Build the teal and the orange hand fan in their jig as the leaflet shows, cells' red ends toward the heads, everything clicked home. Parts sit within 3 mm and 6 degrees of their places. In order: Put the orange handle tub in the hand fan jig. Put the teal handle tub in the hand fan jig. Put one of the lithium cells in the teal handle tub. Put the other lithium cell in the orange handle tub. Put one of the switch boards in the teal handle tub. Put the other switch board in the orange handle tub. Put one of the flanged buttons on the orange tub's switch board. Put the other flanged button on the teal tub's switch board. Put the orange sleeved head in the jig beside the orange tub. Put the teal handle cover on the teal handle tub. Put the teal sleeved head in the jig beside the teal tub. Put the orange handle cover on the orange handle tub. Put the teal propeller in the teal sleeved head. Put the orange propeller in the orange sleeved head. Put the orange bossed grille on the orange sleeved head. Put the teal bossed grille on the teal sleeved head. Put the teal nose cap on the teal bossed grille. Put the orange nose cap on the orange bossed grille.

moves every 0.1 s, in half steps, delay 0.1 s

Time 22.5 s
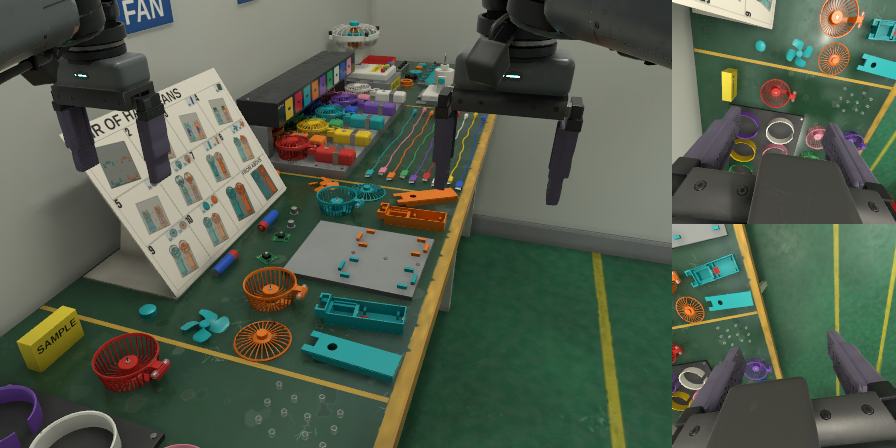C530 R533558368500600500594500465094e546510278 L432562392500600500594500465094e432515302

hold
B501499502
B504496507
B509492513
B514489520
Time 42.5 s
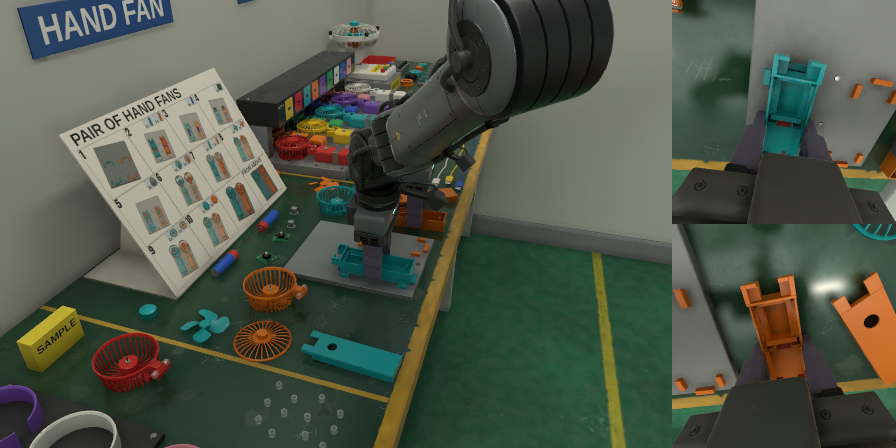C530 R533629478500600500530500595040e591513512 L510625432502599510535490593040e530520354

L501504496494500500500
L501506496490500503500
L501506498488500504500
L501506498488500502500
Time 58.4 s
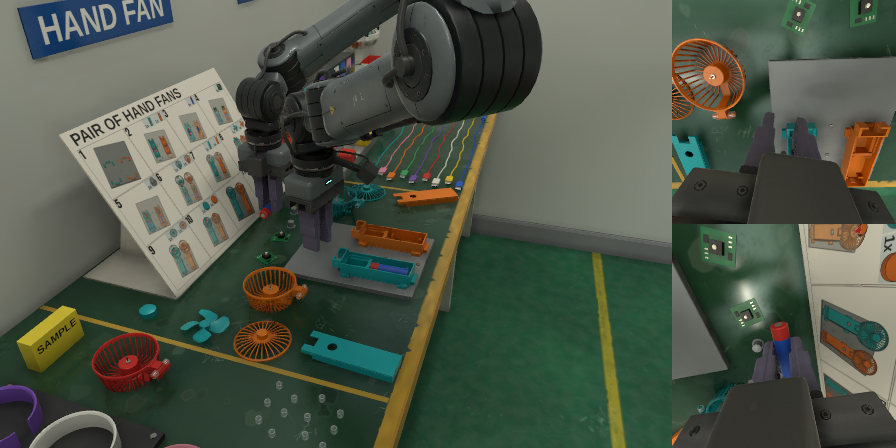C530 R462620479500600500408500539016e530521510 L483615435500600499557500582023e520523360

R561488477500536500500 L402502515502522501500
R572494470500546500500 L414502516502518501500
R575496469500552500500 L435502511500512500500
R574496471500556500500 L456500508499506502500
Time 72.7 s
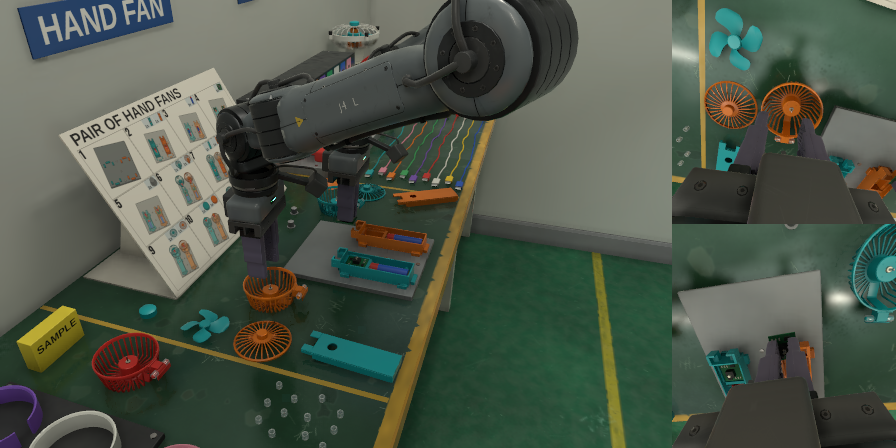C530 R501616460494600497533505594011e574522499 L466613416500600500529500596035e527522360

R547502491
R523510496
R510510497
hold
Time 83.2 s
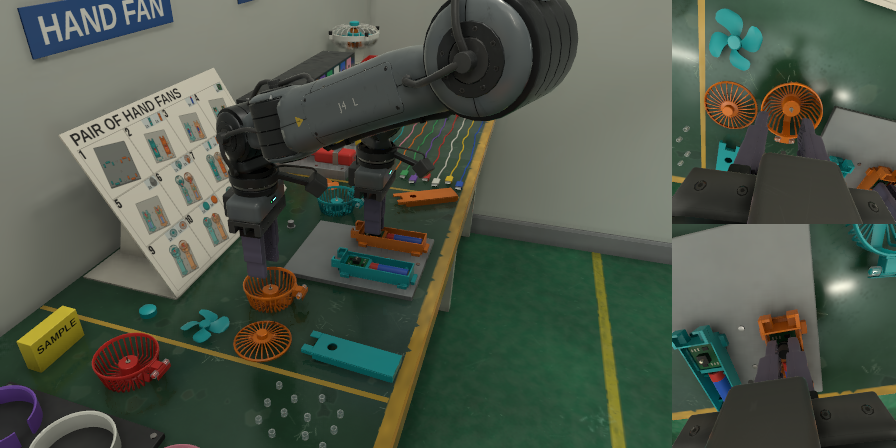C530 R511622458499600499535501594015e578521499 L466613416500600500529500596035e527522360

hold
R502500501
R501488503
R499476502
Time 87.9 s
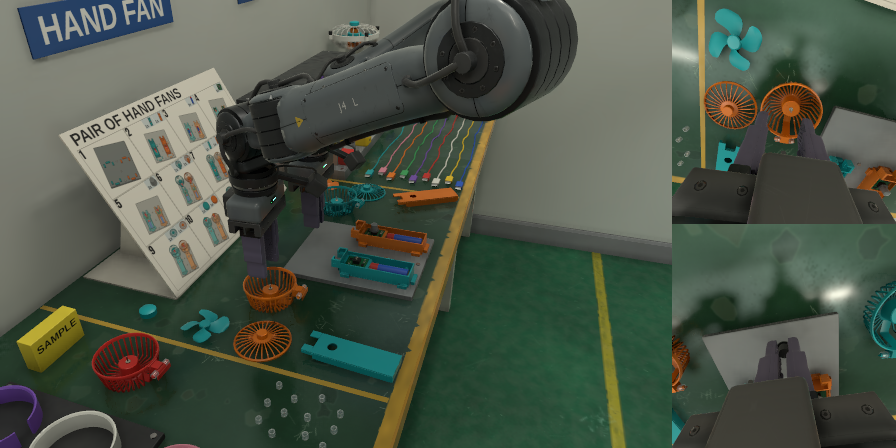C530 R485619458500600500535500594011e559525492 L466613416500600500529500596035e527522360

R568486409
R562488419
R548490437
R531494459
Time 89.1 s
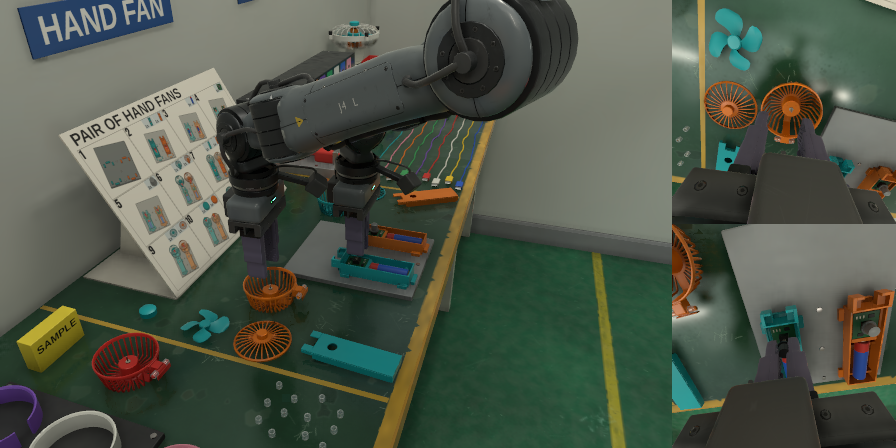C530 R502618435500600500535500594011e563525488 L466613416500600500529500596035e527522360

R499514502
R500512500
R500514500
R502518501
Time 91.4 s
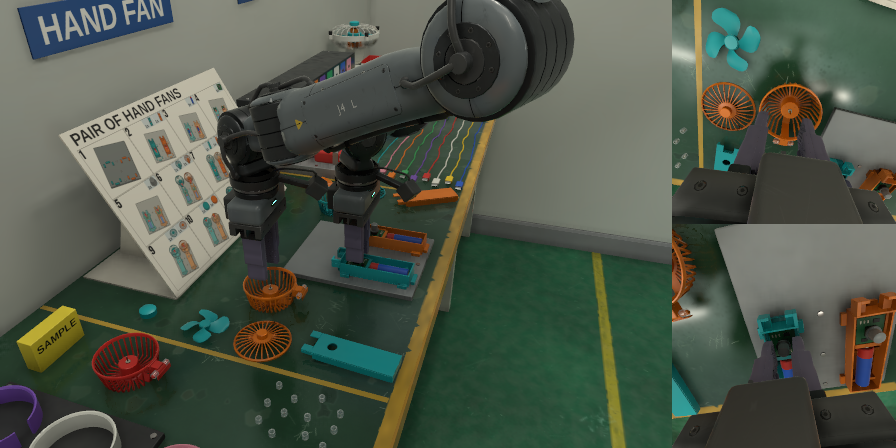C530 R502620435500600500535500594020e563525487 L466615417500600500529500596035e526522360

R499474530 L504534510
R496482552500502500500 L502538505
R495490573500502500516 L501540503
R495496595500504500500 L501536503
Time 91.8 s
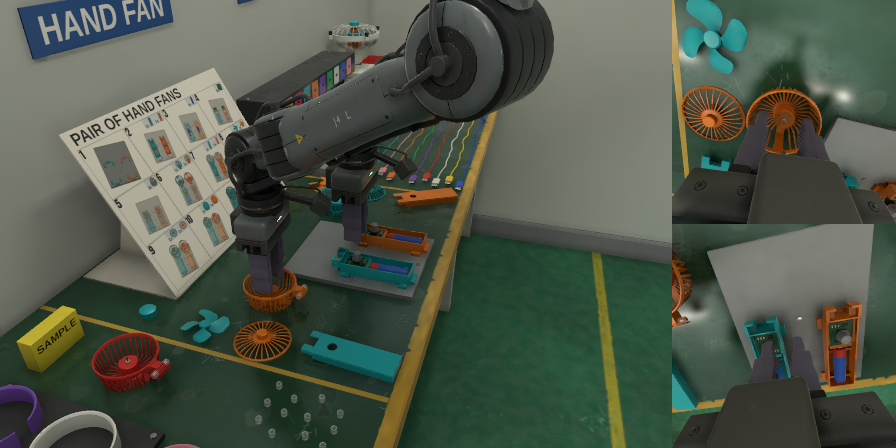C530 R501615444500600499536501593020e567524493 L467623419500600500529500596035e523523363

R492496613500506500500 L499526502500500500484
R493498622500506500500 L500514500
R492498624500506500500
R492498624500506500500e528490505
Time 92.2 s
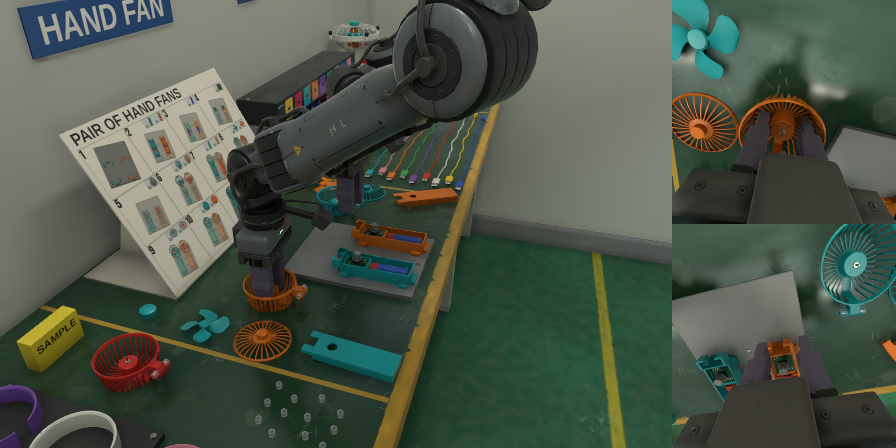C530 R500614469500600499540501592036e576522498 L467628419500600500529500596026e521524366

R492498624502506501500e518494498
R492498619e508498490
R493498605500504500500e499500487
R494498579e493502491
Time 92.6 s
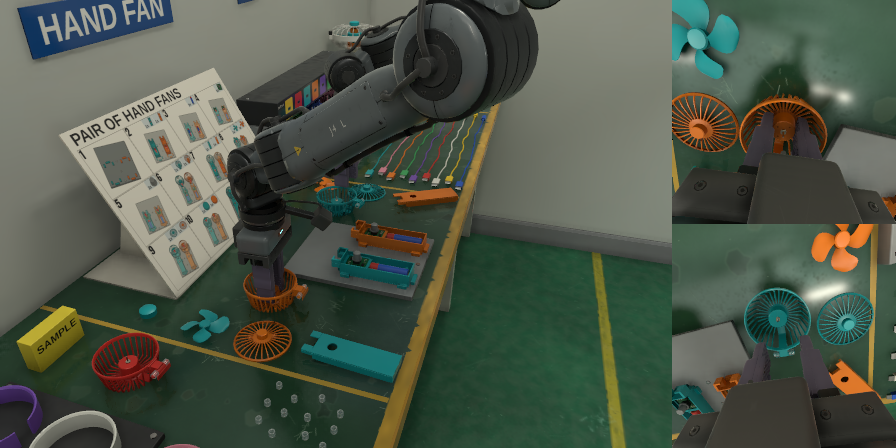C530 R499613496500600499543501590036e581520496 L467628419500600500529500596024e521524366

R496500552
R499500525
hold
hold
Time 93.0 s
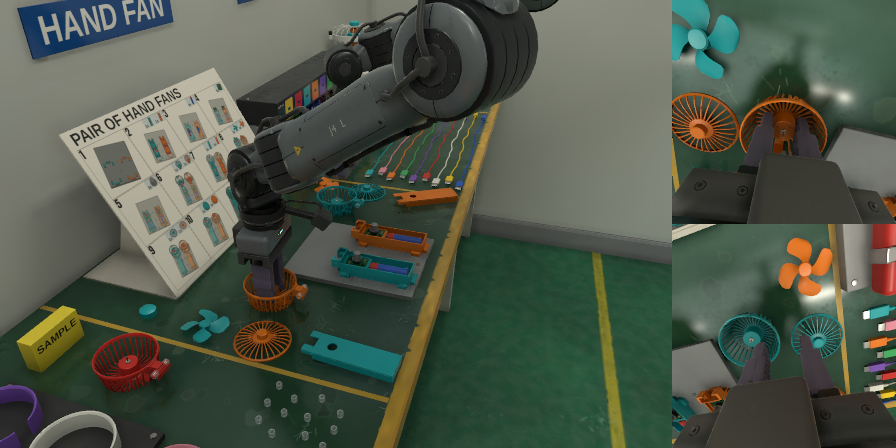C530 R498613506500600499544501590036e580521495 L467628419500600500529500596024e521524366

hold
L500486500
L501472503
L503470508
L510476517
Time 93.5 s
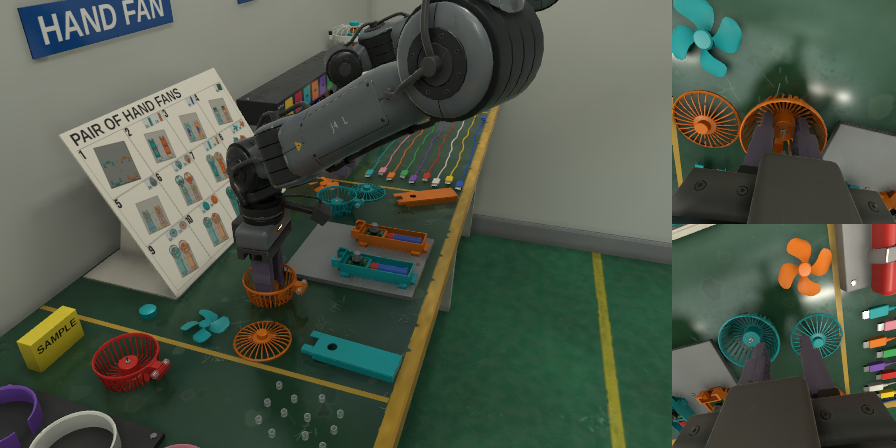C530 R498613506500600499544501590036e580521495 L467625419500600500529500596024e522524364

L516480530
L522482543
L531484564500502500500
L541488581500504500500
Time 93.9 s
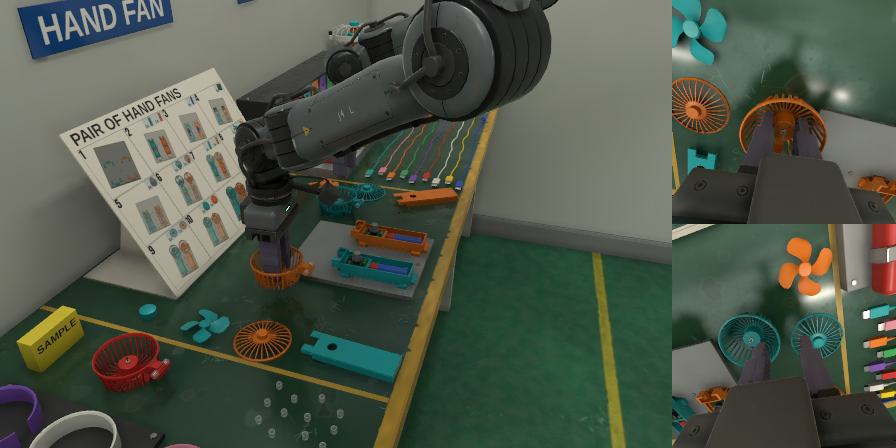C530 R498613505500600499544500590036e580521495 L470620425500600500529500596024e523524365

L547490594500504500500
L549488599500504500500
L551488600500506500500
L551490595
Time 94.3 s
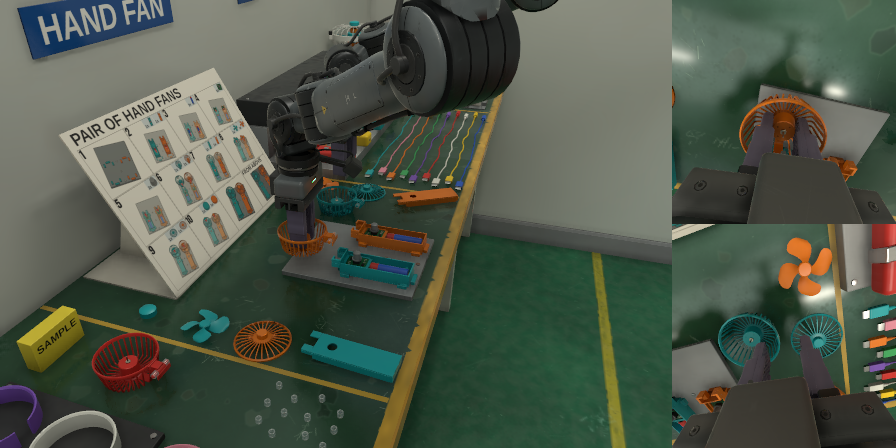C530 R498613505500600499544500590036e580521495 L481617445500600499532501595024e519525373

L543492582500504500500
L531498564
L519506538
L510510519e494498515
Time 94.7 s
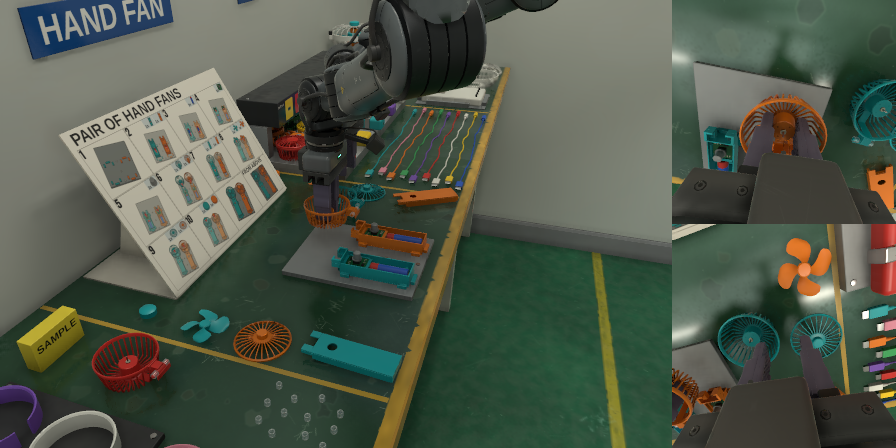C530 R498613506500600500544500590036e580521495 L490616463499600499535501594024e516525385

L504508506
hold
hold
hold
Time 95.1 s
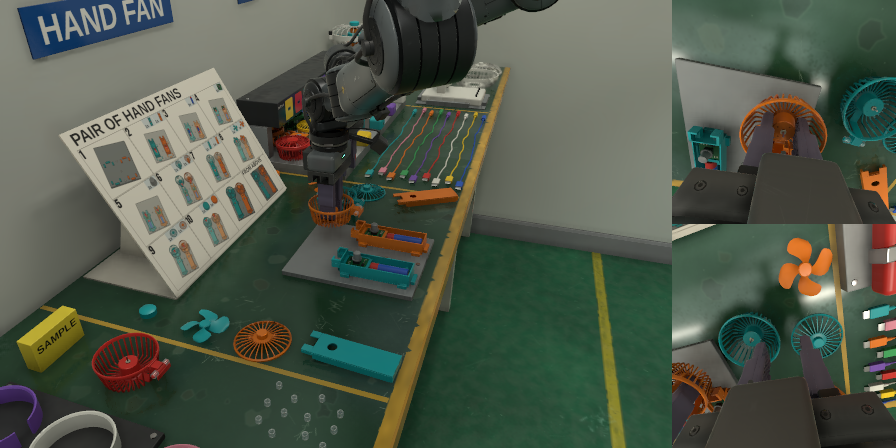C530 R498613506500600499544500590036e580521495 L491617466500600499535501594024e515525388

L500510500
L500518500
L499520502
L500518500
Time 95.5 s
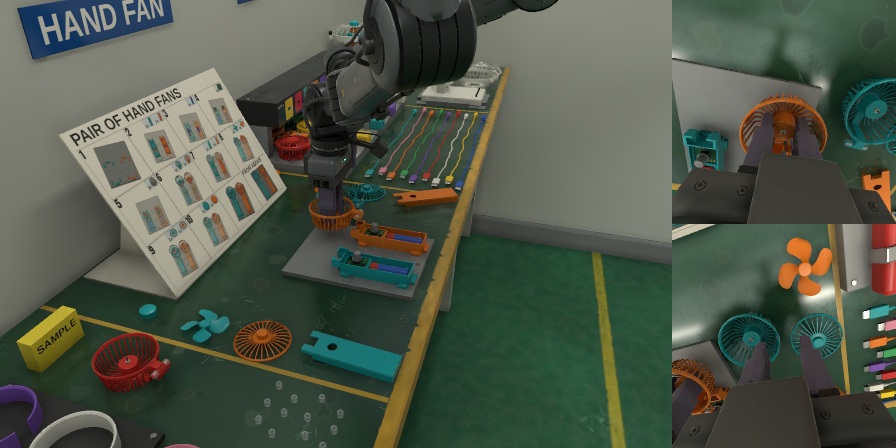C530 R498613506500600499544500590036e580521495 L492620466500600499535501594024e515525389

L500514500
L500512500
L499512502
L500514500
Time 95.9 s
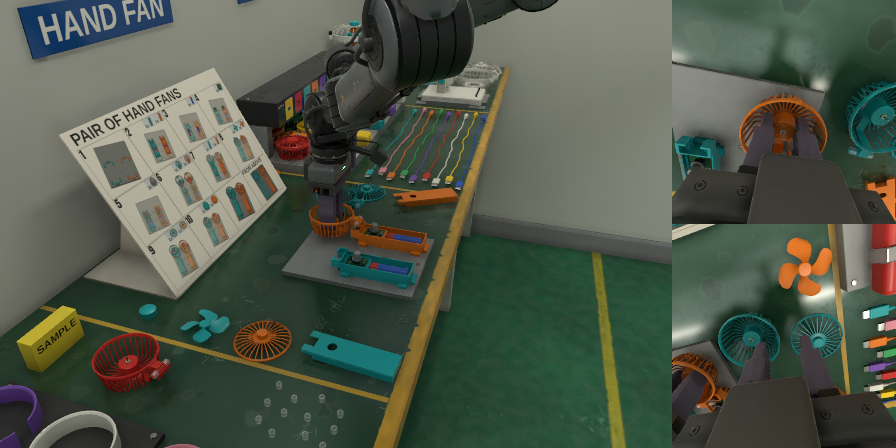C530 R498613505500600499544500590036e580521495 L491623466500600499535501594024e515524391

L500512500
L500510500
L500506500
hold
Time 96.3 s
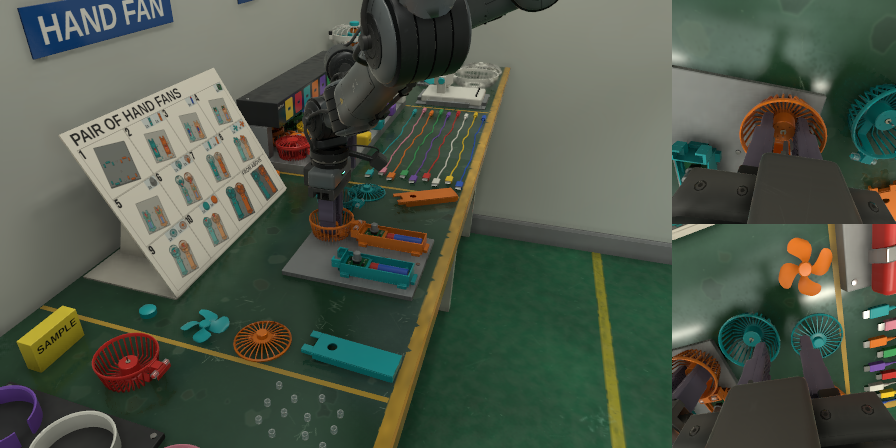C530 R498613505500600499544500590036e580521495 L491625466500600499535501594024e514524393

hold
L500500500
hold
hold
hold
L500500500500500500510
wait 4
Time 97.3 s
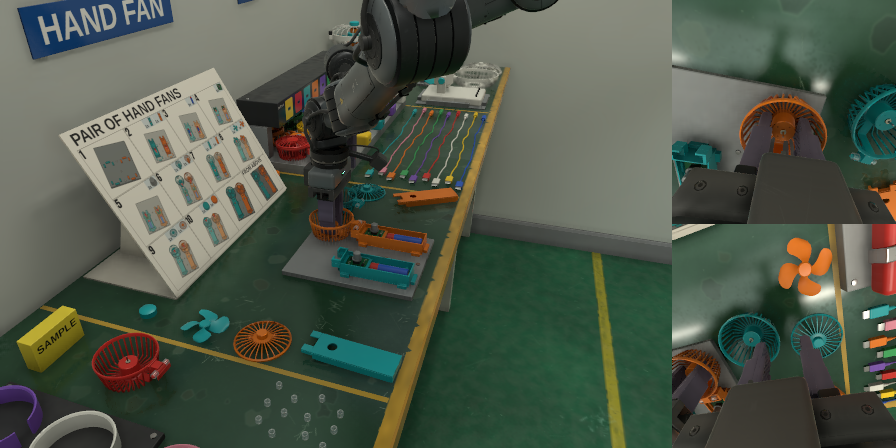C530 R498613506500600499544500590036e580521495 L491625466500600499535501594035e514524393

hold
L500494500
L500478500
L501462496
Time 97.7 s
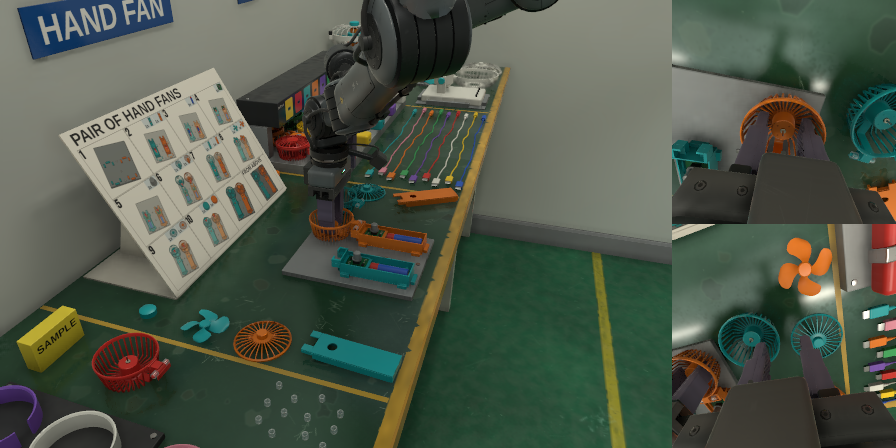C530 R498613506500600499544500590036e580521495 L491624466500600499535501594034e514524392

L502450494
R498502495 L502448490
R494504487 L502456479
R489506472 L503470465500500500520
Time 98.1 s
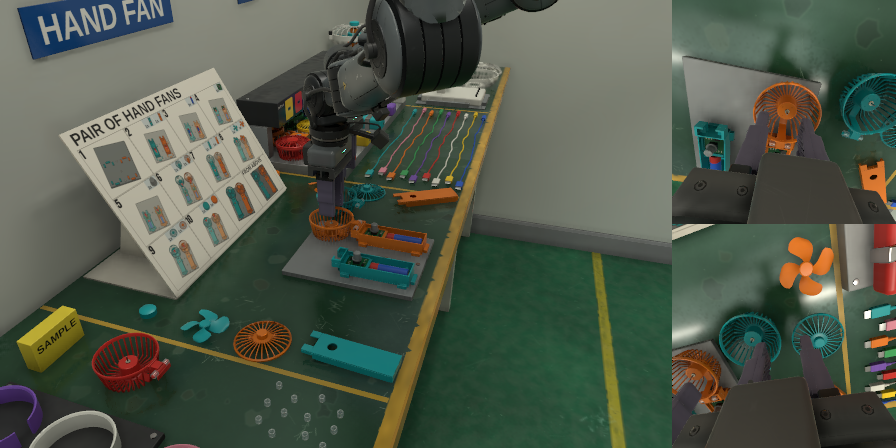C530 R498614505500600499544500590036e580521495 L492613464500600500535500594034e515525386

R485508457 L505482450
R483510455 L507494434500502500500
R485508462 L509504413
R491506473 L511512395500502500500
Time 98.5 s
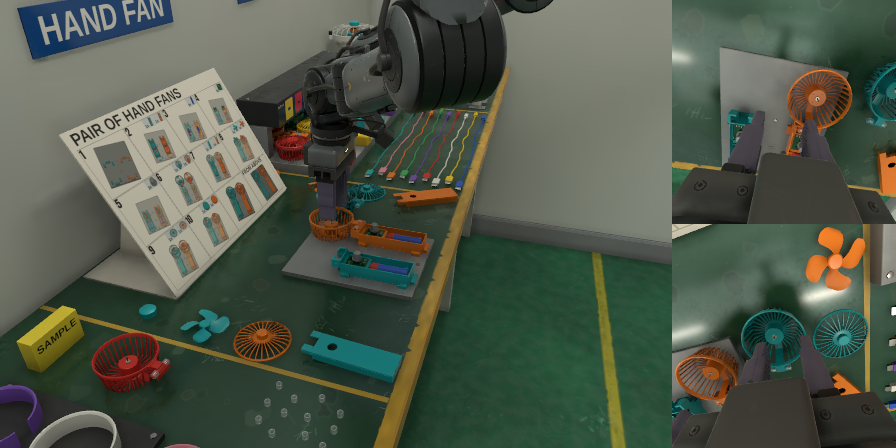C530 R495615496500600500544500590036e577522496 L493610452500600500536500593050e518525373

L513514380500502500500
R499500497 L513514376500504500500
L513516376
L510516377500502500500
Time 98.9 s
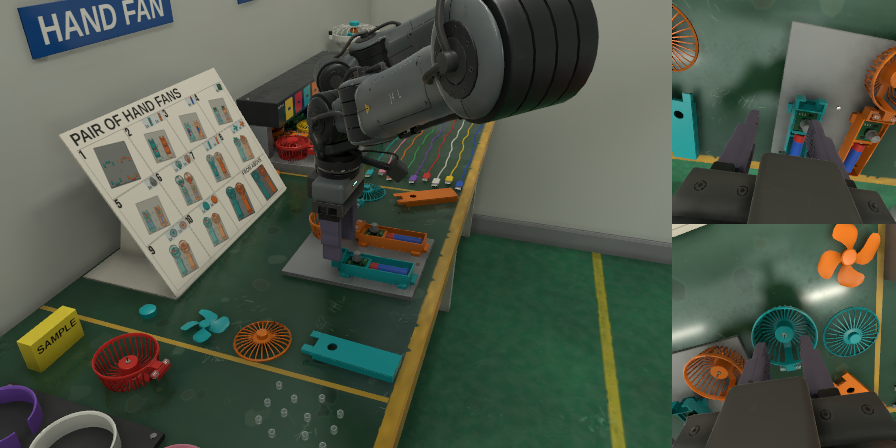C530 R494616494500600499544500590036e576522496 L495613425500600500538500593054e526520353

L511514375500502500500e538454425
L512514378500504500500e532452431
L511514386
L510512403
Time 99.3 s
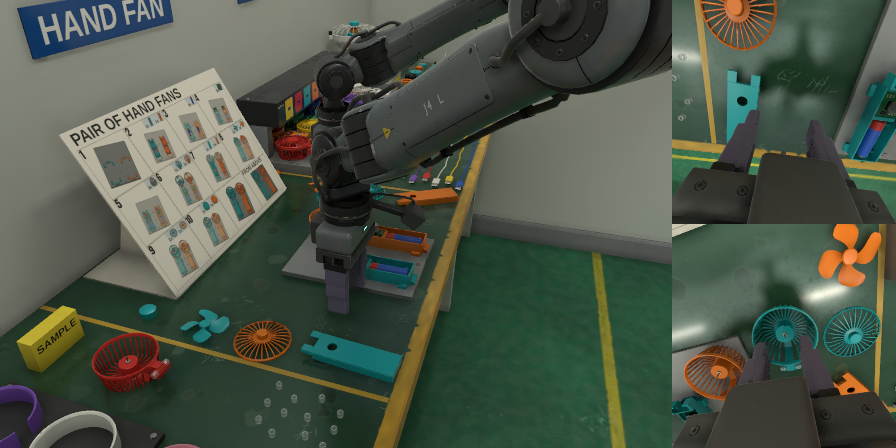C530 R494616494500600499544501590036e576522496 L497616398500600500540500592054e536510336

L506508429
L504504457
L503502482
hold
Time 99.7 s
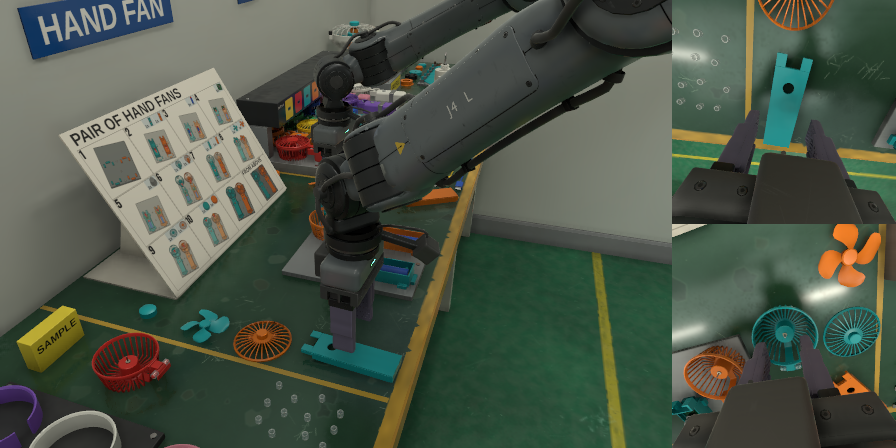C530 R494616494500600499544501590036e576522496 L499618384500600500540500592054e539504329

hold
hold
R500514500500502500500 L500514500500502500500
R502530501 L501530503
R500542500 L501540503
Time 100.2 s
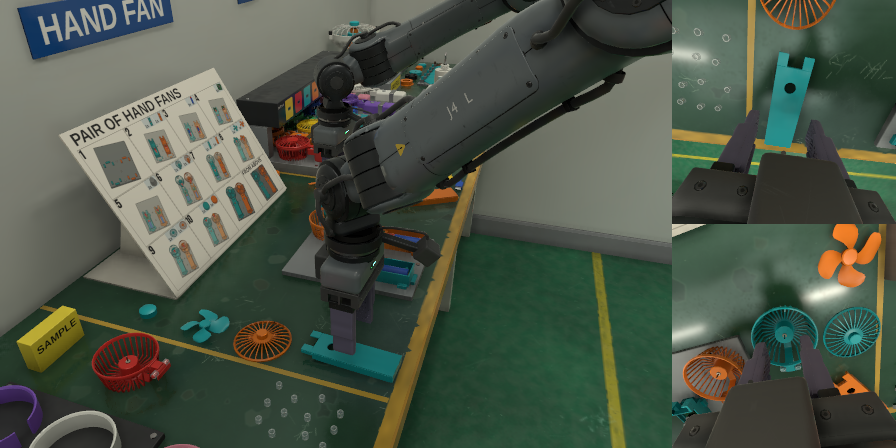C530 R494617494500600499544500590036e575522496 L499619384500600500540500592054e539504329

R499546502 L501544503
R500538500 L500536500
R500524500 L500524500
R500512500 L501512498
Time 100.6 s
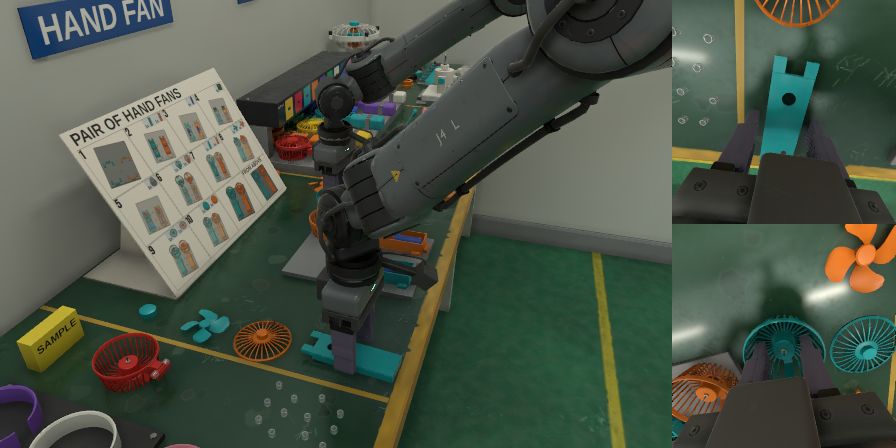C530 R494626494500600499545500590036e571523497 L499628384500600500540500591054e537508333

hold
hold
R500500500500500500484 L500500500500500500476
hold
hold
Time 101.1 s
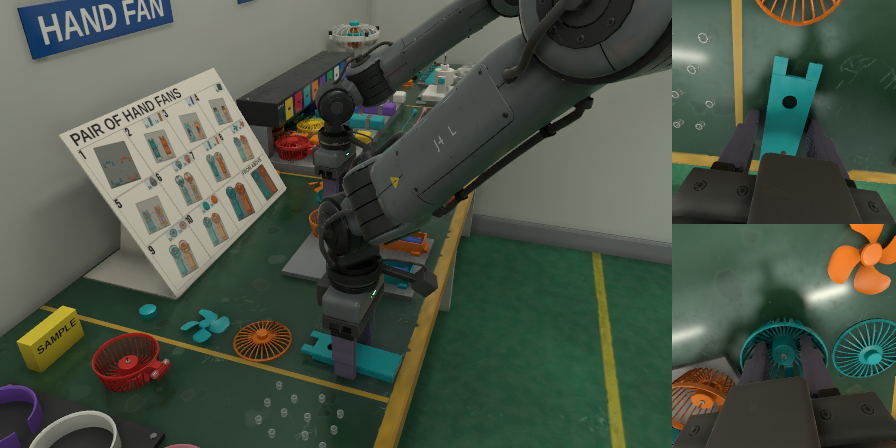C530 R494628494500600499545500590036e570523497 L499629384500600500541500591054e536509334

hold
hold
hold
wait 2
R500480500
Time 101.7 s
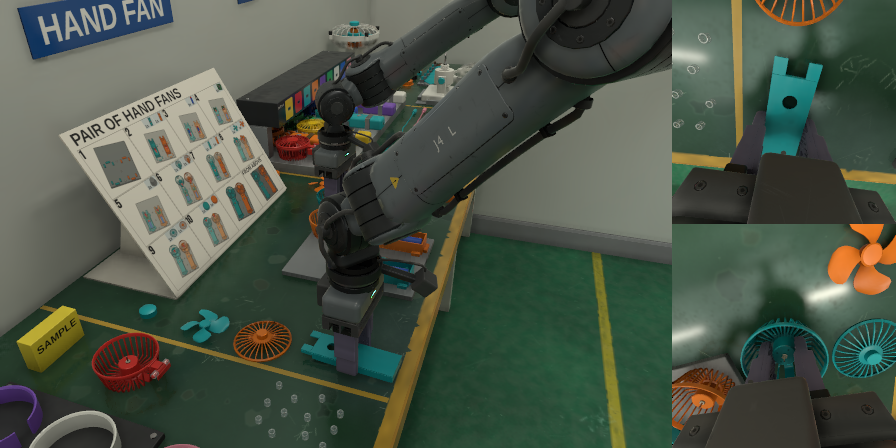C530 R494628494500600499545500590025e570523497 L499629384500600500541500591040e536509334

R500460500
R501454496
R499456491
R497462481
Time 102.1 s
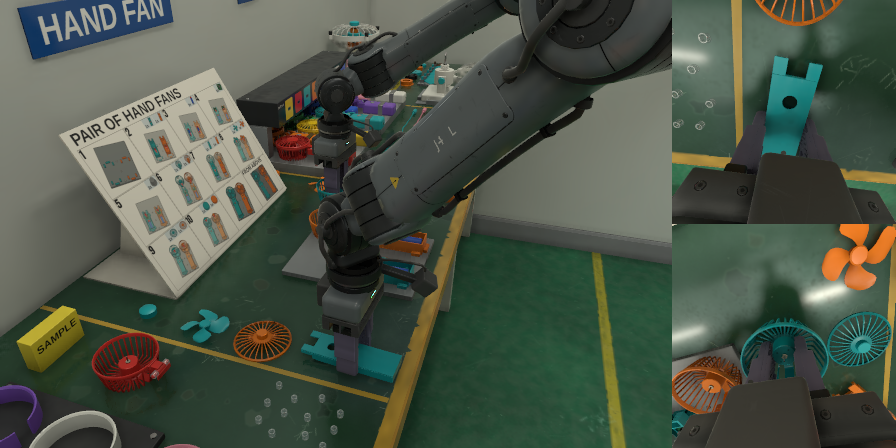C530 R494621494500600499545501590025e574522496 L499629384500600500541500591040e536509334

R492468471
R490478460500498500500
R490486449500496500500
R485492434500496500500
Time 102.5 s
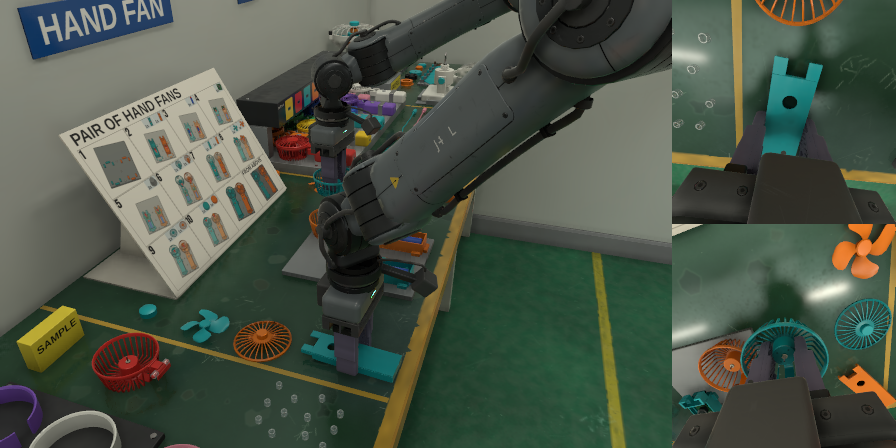C530 R493614488500600499544500590025e575522496 L499629384500600500541500591040e536509334

R481496417500494500500
R478498399500494500500
R475500383500492500500
R475500383497492501500
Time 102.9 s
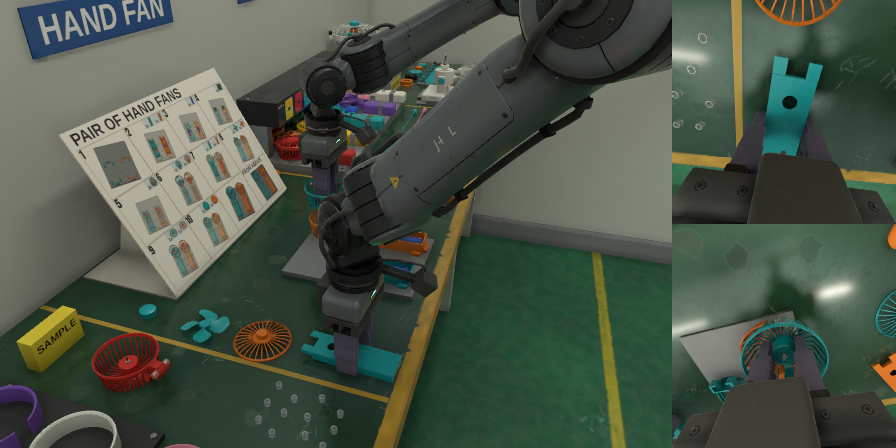C530 R489613470500600500540500592025e568524496 L499629384500600500541500591040e536509334

R478502392497494501500
R484506416500496500500
R487512441500496500500
R493520469
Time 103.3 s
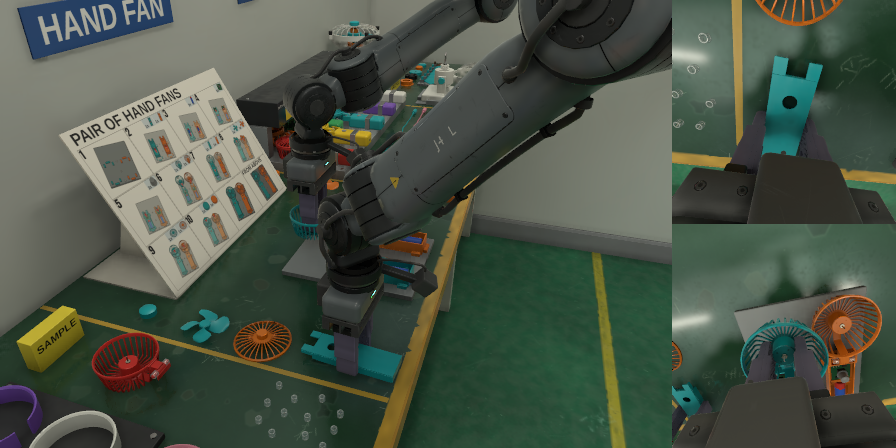C530 R484614446500600500536500593025e556525489 L499629384500600500541500591040e536509334

R498522488
R501514498
hold
R500500500
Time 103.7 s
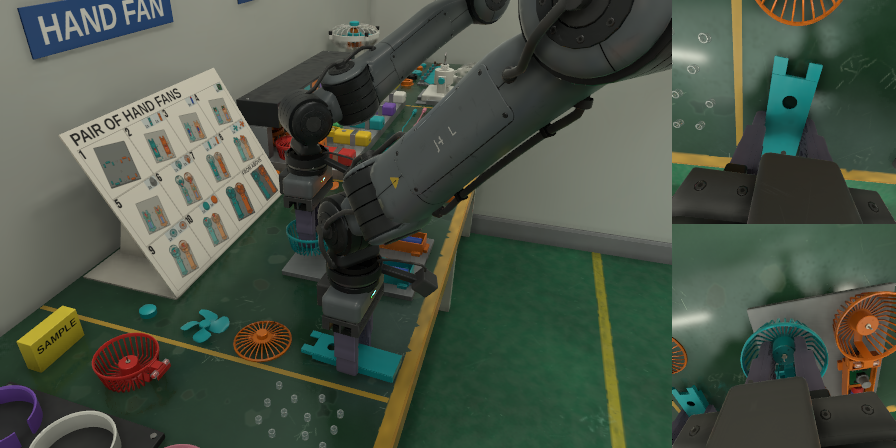C530 R483618442500600499535501594025e553525486 L499629384500600500541500591040e536509334

hold
R500502500
R500510500
R499516502
R499518502
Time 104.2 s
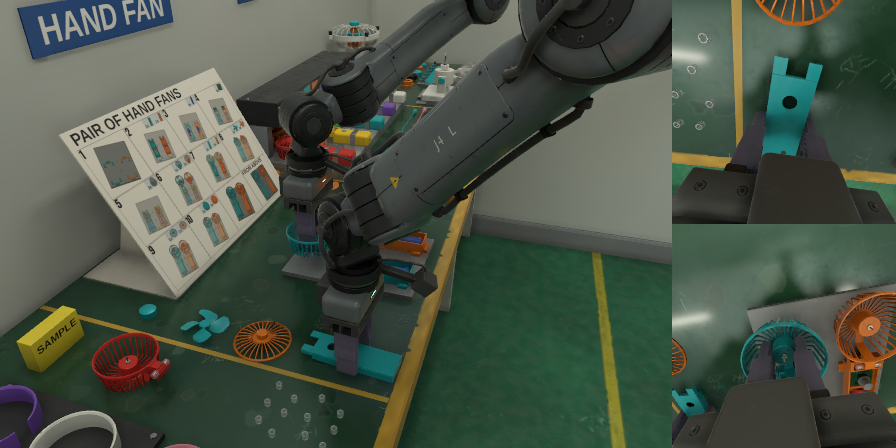C530 R483619442500600499535501594025e552525485 L499629384500600500541500591040e536509334

R500518500
R500516500
R500514500
R500512500
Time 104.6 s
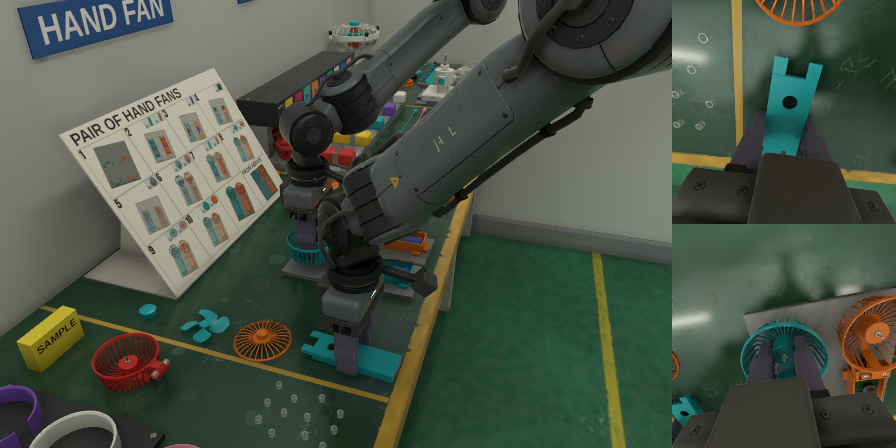C530 R483622442500600499535501594025e551525484 L499629384500600500541500591040e536509334

R500512500
R498512499
R497512501
R501510503
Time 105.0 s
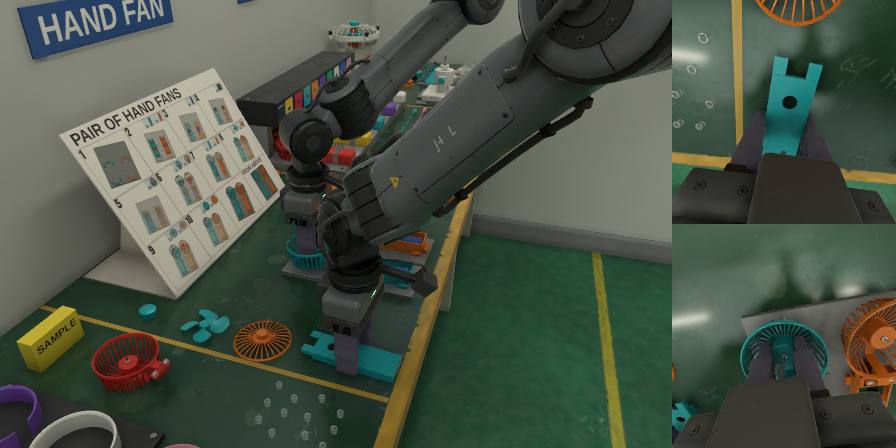C530 R482625442500600499535501594025e550525483 L499629384500600500541500591040e536509334

hold
hold
R500500500
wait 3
R500500500500500500510
R500500500500500500509
hold
hold
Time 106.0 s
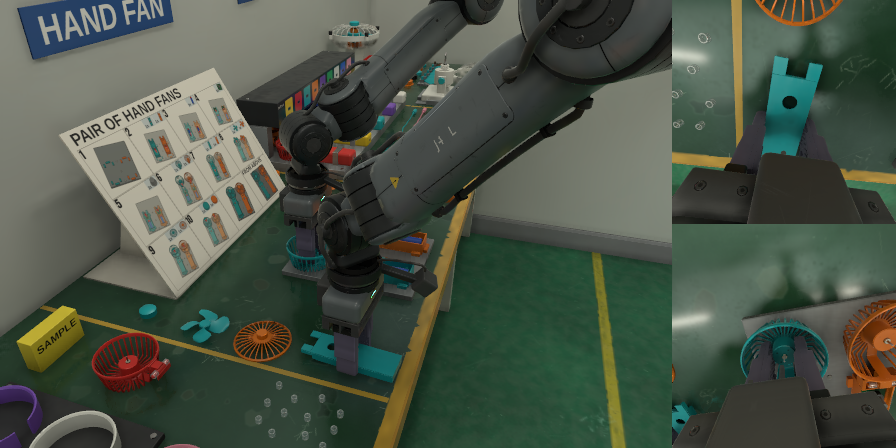C530 R482625442500600499535501594025e549525483 L499629384500600500541500591040e536509334

hold
hold
R500494500 L499494502
R501478503 L499478502
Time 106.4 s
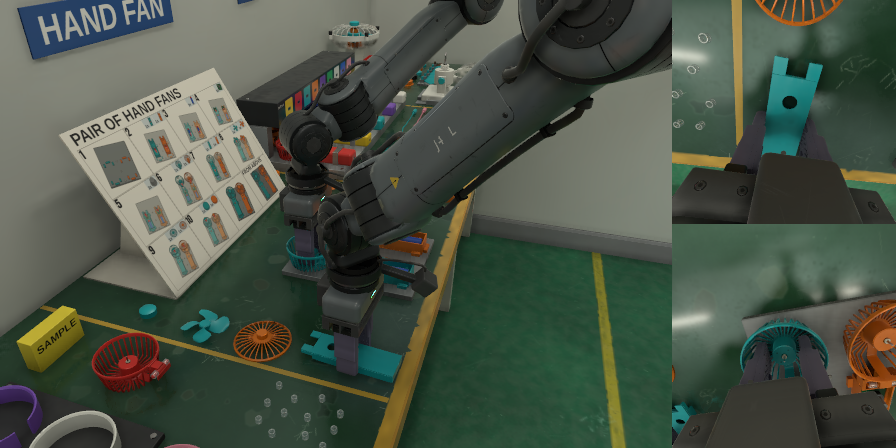C530 R482625442500600499535501594034e549525483 L499629384500600500541500591040e536509334

R505462504 L502468505
R507452505 L505470515
R513454511500498500500 L505474530500498500500
R521464523500496500500 L510478545
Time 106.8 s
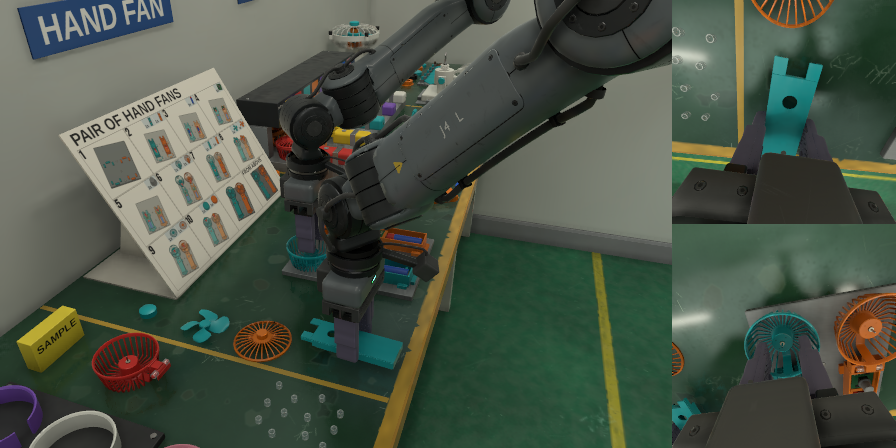C530 R483618443500600499535501594034e553525486 L499624386500600500541500591040e538507332

R532478532500494500521 L514480563500498500500
R541490542500492500500 L517480588500498500500
R553500556501488498500 L520478607500496500500
R568506572501482498500 L526476620500494500500
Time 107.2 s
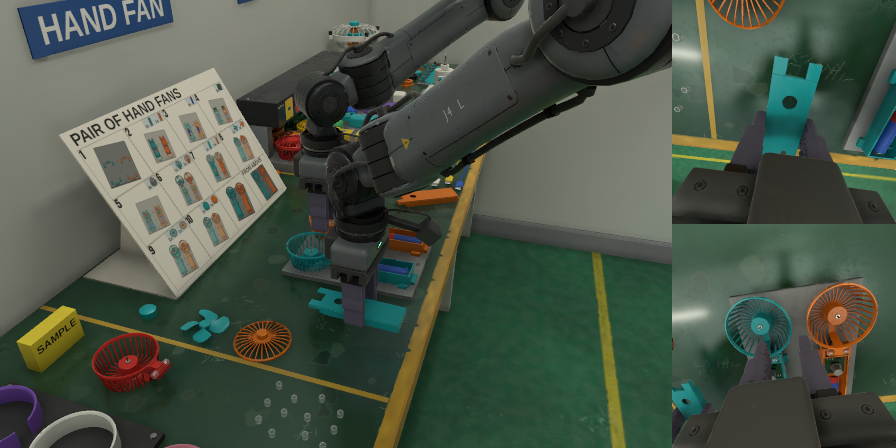C530 R490612449499600499531501595034e563525493 L502619400500600500539500592040e538510337

R582510582500478500500 L525478617
R586510586502476501500 L520484601500498500500
R585510585502474501500 L516492575
R585510585500472500500 L510504545
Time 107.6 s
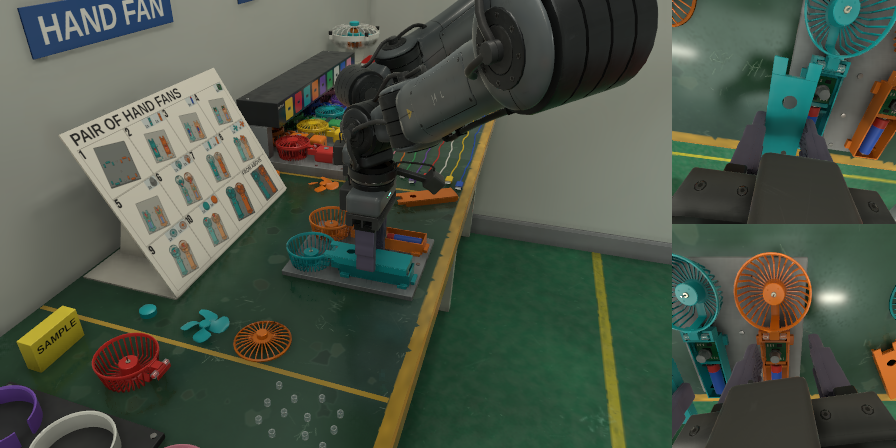C530 R507614466500600500515500599055e579520505 L507614424500600500536500593040e532518349

R587512584500474500500e563454559 L505510521
R586512586500476500500e552452564 L502506507502498501500
R583510584500476500500
R581508579500480500500 L500500500500500500500
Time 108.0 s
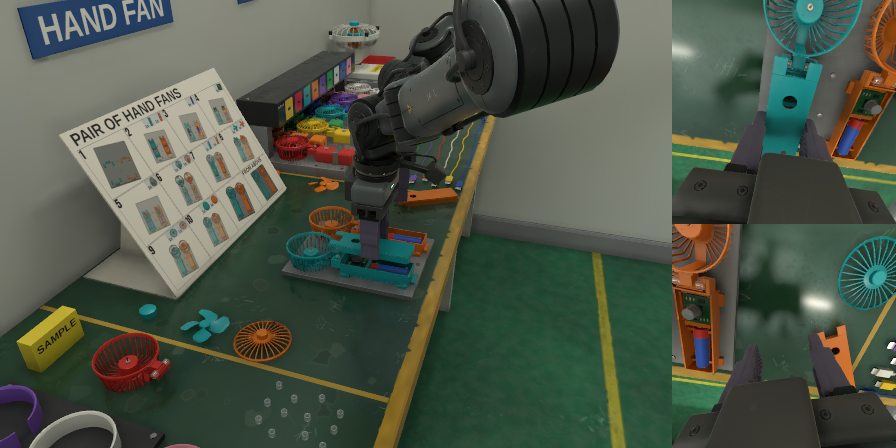C530 R526616485500600500495500600055e594510518 L509615431500600501535500594040e531520355

R570508568500486500500
R550506552501490498500
R531504531 L499500497
R512502513500498500500
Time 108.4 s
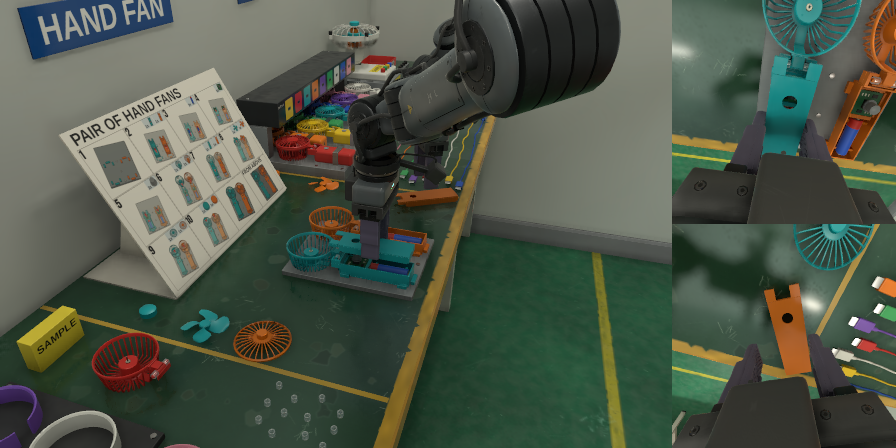C530 R542618500500600500482500598055e600500528 L509615431500600501535499594040e531520355

hold
hold
R500514500 L503508503
R500530500 L508518507
